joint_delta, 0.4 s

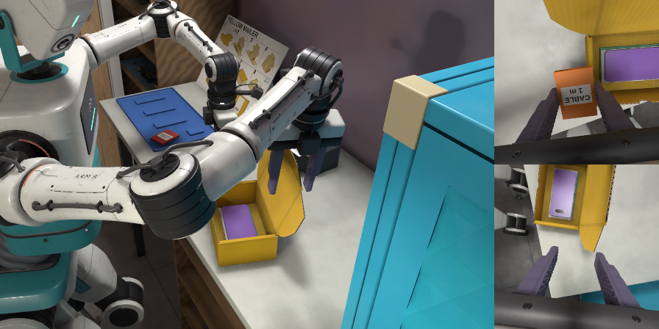R joints 111 38 -93 78 114 -96 -47, 515 -183 258, -3 20 -98, 100 0 -3, 60. L joints 104 32 -101 106 100 -84 76, 428 113 123, 0 0 -100, 8 -100 0, 56. Torso joints 327. Base. Camera 285 -853 780, 17 81 -56, 98 -19 2

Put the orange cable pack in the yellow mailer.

R501499500499501499500500 L475292521335506504519491 T499 B500500500
